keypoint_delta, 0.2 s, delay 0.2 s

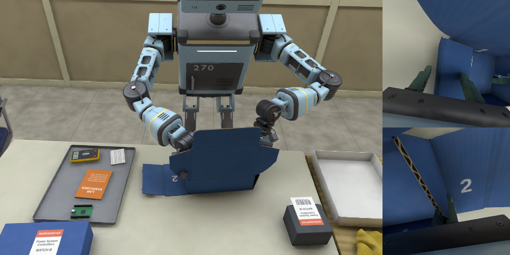R -10 915 873, -3 96 27, -99 0 -11, 2. L 243 847 870, -26 90 -35, -96 -27 0, 64. Base. Camera 934, 1 62 79, 100 -1 0

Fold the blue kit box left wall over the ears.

R499510501498499501507499503 L463544497579530497544489507 B500500500
